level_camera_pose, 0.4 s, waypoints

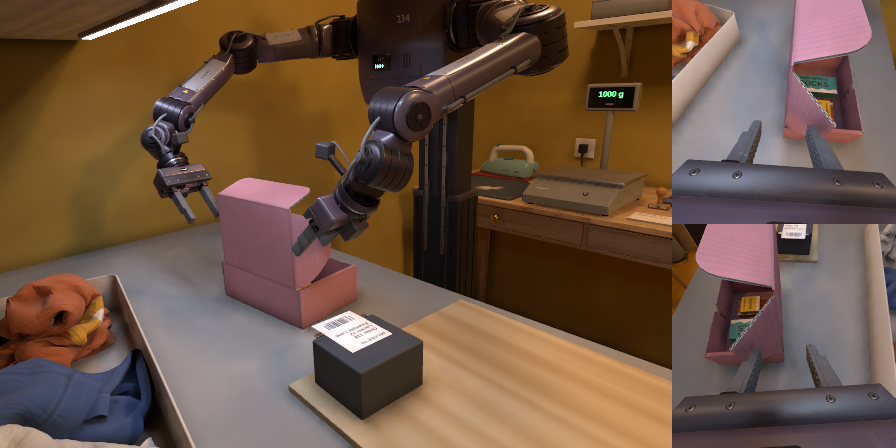R -299 258 970, 53 70 -49, -66 -2 -75, 54. L -51 259 748, -55 70 46, 66 2 75, 54. Base. Camera 442, -1 29 96, 100 4 0
R425565492553570451434498425054 L487565437445570546566502575054 B500500500

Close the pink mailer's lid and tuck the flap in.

R434564489552570451434497425042 L483564445445569547566503575042
